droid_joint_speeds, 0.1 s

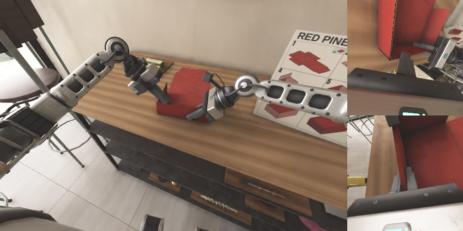R joints 80 31 -95 90 -68 43 -42, 469 23 886, 1 70 -71, 100 -4 -3, 10. L joints 51 38 -39 93 -89 87 39, 474 120 938, 0 -64 -77, -4 -76 64, 0. Torso joints 380. Base. Head 11 47. Camera 115 15 1253, 67 14 -73, 20 -98 0

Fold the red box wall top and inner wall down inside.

[0.00, 0.00, 0.00, 0.00, 0.00, 0.00, 0.00, 0.93, 0.00, 0.00, 0.00, 0.00, 0.00, 0.00, 0.00, 1.00, 0.000, 0.000, 0.000, 0.00, 0.00, 0.00]
